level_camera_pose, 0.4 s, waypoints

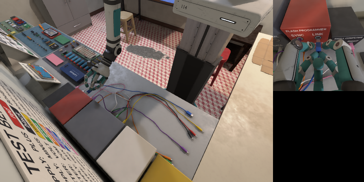R -270 567 454, -52 58 -63, -12 68 72, 23, tips 0 -29 147, 27 -9 146, 4 7 147, 12 -17 93, -8 -2 147. Base. Camera 669, -2 80 60, 100 3 0
R432642363448558437488568572023t500500500i500500500m500500500r500500500l500500500 B500500500

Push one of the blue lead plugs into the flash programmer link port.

R431642362448558437488568572019m495494496l506505496
